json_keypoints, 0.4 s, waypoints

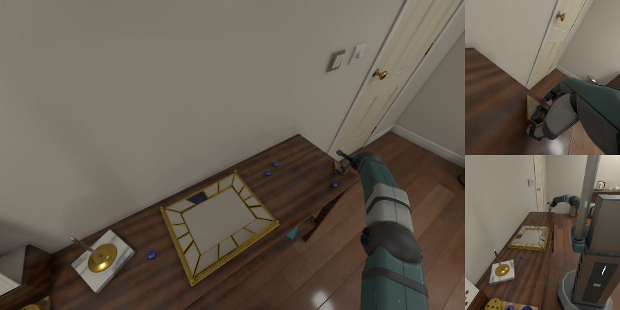R 746 455 819, -5 30 -95, 99 17 0, 33, tips 15 14 124, 15 80 125, 6 43 74. Base. Head 57 46. Camera -16 241 1514, 38 59 -72, 84 -54 0
{"arm": {"points": [751.7, 419.0, 933.4, 719.5, 450.6, 819.1, 771.6, 459.3, 819.1], "thumb": [15.1, 13.6, 124.4], "index": [15.1, 79.6, 125.4], "middle": [5.9, 43.2, 74.4]}, "base": [0.0, 0.0, 0.000], "head": [1.000, 0.798]}

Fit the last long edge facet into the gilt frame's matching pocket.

{"arm": {"points": [752.0, 419.1, 930.9, 722.8, 451.3, 816.6, 768.6, 459.0, 816.5], "thumb": [15.1, 17.6, 124.4], "index": [15.1, 73.6, 125.4], "middle": [5.7, 43.2, 73.7]}, "base": [0.2, 0.0, 0.000], "head": [0.999, 0.798]}
